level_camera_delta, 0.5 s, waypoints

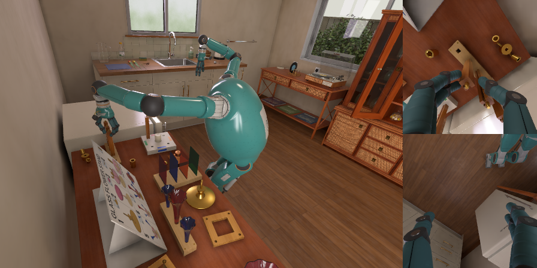R 25 407 1656, 0 100 0, -27 0 -96, 126, tips 0 -75 146, 12 74 147, -12 74 147. L -438 566 918, 0 100 1, -97 0 25, 30, tips 0 24 145, 12 -23 146, -12 -24 146. Base. Camera 737, 4 51 86, 100 -8 0

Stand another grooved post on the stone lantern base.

Ri500500500m500500500 L501501501499514501500t500499500i500500501m500500500 B500500500
